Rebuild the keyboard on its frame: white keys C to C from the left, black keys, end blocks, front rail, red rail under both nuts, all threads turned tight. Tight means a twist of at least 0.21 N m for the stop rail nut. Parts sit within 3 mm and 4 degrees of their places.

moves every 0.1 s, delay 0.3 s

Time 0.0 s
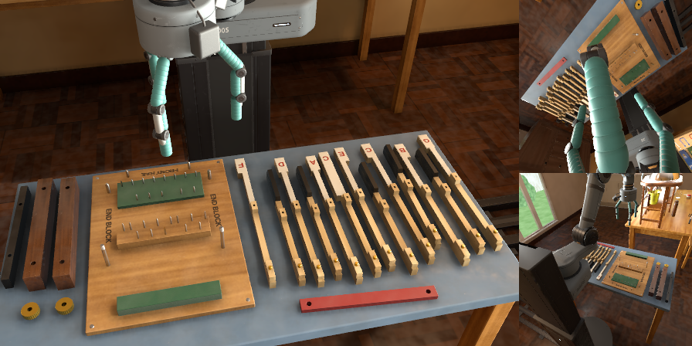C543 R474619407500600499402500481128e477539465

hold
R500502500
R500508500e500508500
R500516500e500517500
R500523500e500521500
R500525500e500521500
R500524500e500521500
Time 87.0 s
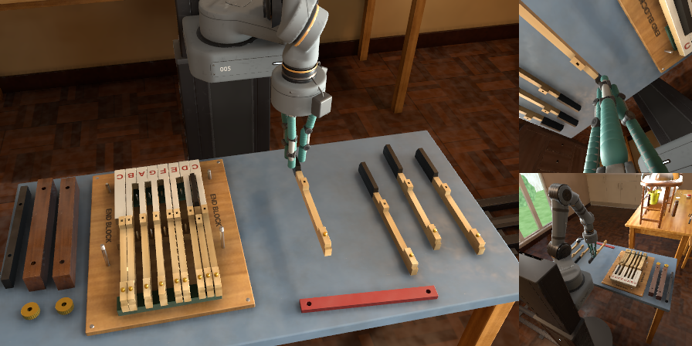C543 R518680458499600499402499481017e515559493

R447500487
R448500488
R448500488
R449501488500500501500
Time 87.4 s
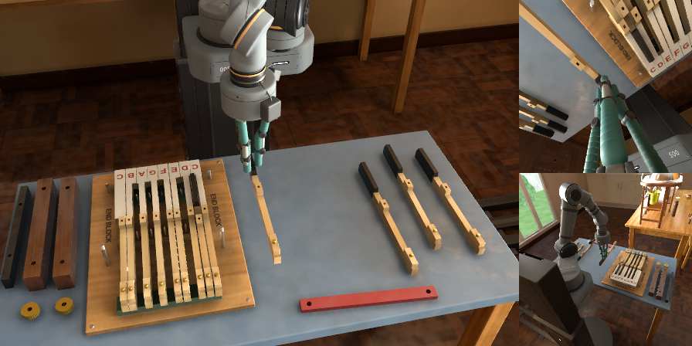C543 R492678451500600500402500481017e502559487

R455504490
R464508492e477510487
R478513495e485511489
R491515498
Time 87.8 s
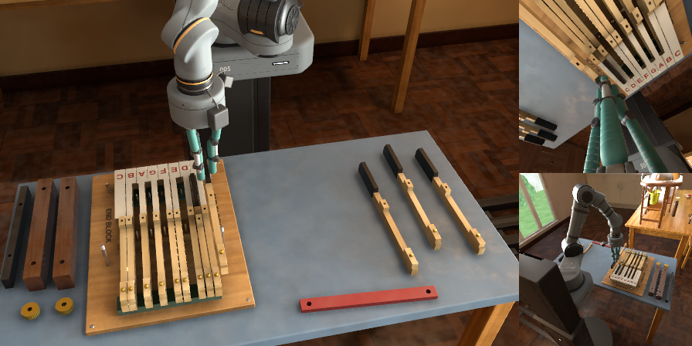C543 R469678446499600501402500481017e488561480

R498509499
hold
hold
hold
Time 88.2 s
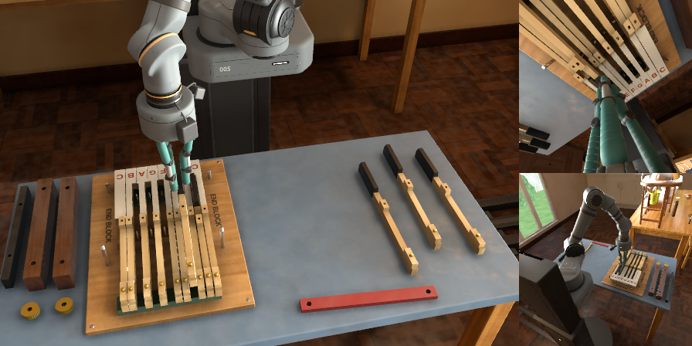C543 R458683444499600501402499481017e480565475

hold
R500502500
R500503500
R500504500
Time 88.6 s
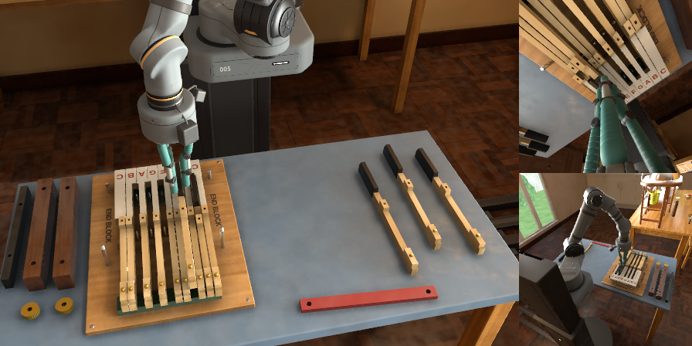C543 R459684444499600501402499481017e480565474

R500505500
R500505500
R500505500
R500506501
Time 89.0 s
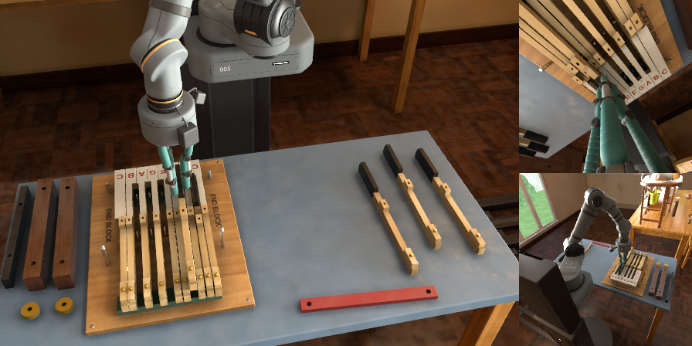C543 R458685444499600501402499481017e480566474

R500506501
R500505500
R500505500
R500506500
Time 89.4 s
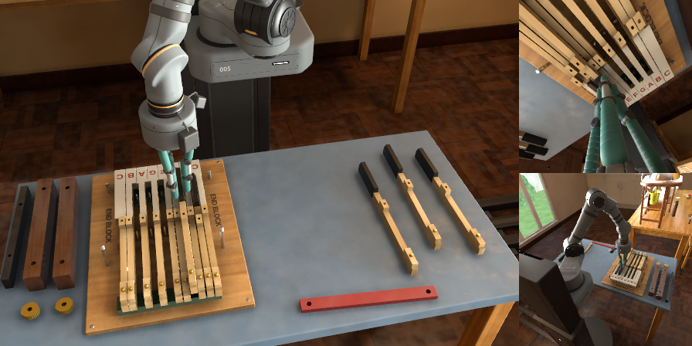C543 R458688444499600501402499481017e479567472

R500506500
R500505500500500500510
R500503500500500501506
hold
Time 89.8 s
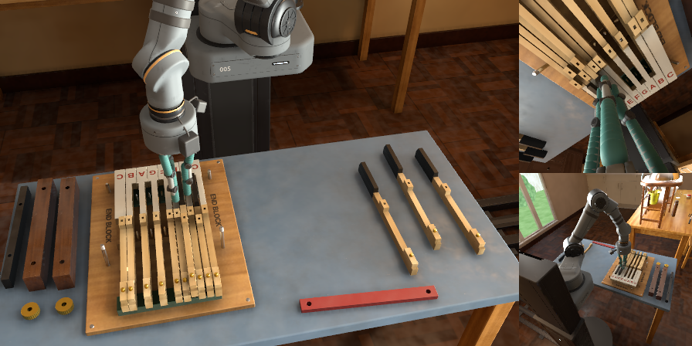C543 R459690444499600501402499481017e478568471

hold
R500500500
hold
hold
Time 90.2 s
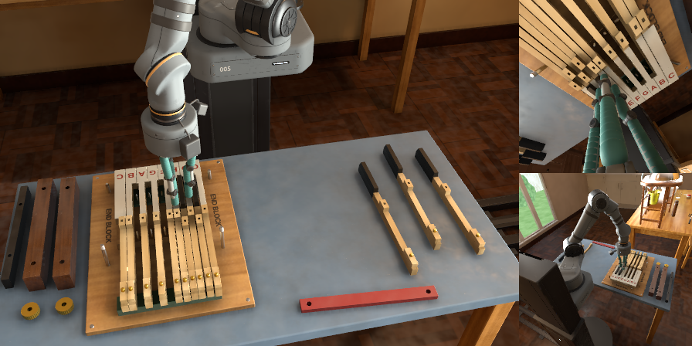C543 R458691444498600501402498481024e478569470

R504488500
R510478501
R527482505
R544492508
R553498509
R554499510500500499500
